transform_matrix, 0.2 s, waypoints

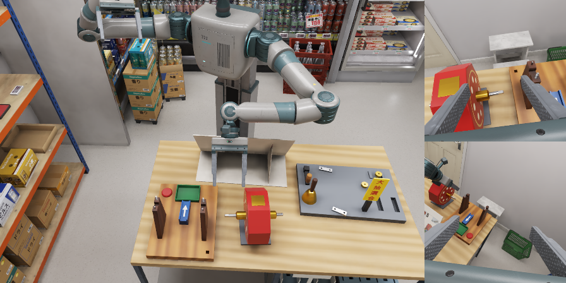R 510 -197 611, 66 56 -51, 72 -66 20, 128. L 696 354 258, 64 31 -70, 44 -90 0, 93. Base. Camera 1337 666 1216, -60 -35 -72, -48 88 -3
right matrix: 0.221 0.722 0.655 0.510 0.499 -0.661 0.561 -0.197 0.838 0.203 -0.506 0.611; gripper: 0.128
left matrix: 0.632 0.438 0.640 0.696 0.310 -0.899 0.309 0.354 0.710 0.003 -0.704 0.258; gripper: 0.093
base: 0.000 0.000 0.000

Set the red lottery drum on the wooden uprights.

right matrix: 0.222 0.722 0.655 0.510 0.500 -0.661 0.560 -0.198 0.837 0.203 -0.507 0.611
left matrix: 0.619 0.465 0.633 0.670 0.323 -0.886 0.334 0.399 0.716 -0.002 -0.698 0.260; gripper: 0.110
